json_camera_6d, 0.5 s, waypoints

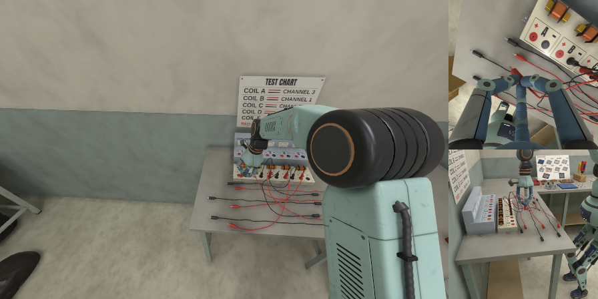R 105 111 708, -14 73 67, 99 15 4, 4, tips 0 -16 147, 7 0 142, -7 0 142. Base. Camera 691, 0 -75 -66
{"arm": {"position": [0.105, 0.111, 0.708], "rotation": [0.072, -0.669, 0.740, 0.987, 0.153, 0.042], "gripper": 0.004, "thumb": [0.000, -0.016, 0.147], "index": [0.007, 0.000, 0.142], "middle": [-0.007, 0.000, 0.142]}, "base": [0.000, 0.000, 0.000]}

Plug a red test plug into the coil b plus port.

{"arm": {"position": [0.144, 0.074, 0.737], "rotation": [-0.064, -0.665, 0.744, 0.882, -0.387, -0.270], "gripper": 0.005, "thumb": [0.000, -0.015, 0.147], "index": [-0.007, -0.003, 0.134], "middle": [0.007, -0.003, 0.133]}, "base": [0.000, 0.000, 0.000]}
